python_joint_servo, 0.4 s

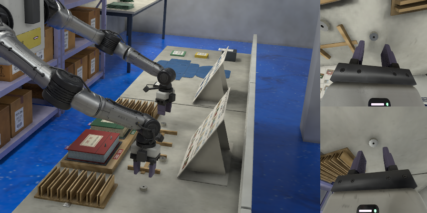R joints 65 21 -99 57 79 -64 -42, 604 -176 80, 0 0 -100, 99 -12 0, 45. L joints 48 48 -66 59 71 -68 -10, 550 472 80, 0 0 -100, 33 94 0, 45. Torso joints 500. Base. Camera 918 -1672 862, -17 93 -33, 98 20 6
right.servo_j([1.143, 0.369, -1.721, 1.003, 1.379, -1.108, -0.742])
right.gripper.move(0.045)
left.servo_j([0.830, 0.831, -1.154, 1.033, 1.235, -1.195, -0.173])
left.gripper.move(0.045)
torso.move(0.500)
base.move(0.000, 0.000, 0.000)

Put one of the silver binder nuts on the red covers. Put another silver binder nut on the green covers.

right.servo_j([1.077, 0.299, -1.706, 0.847, 1.380, -1.057, -0.822])
left.servo_j([0.806, 0.748, -1.149, 0.877, 1.232, -1.130, -0.250])
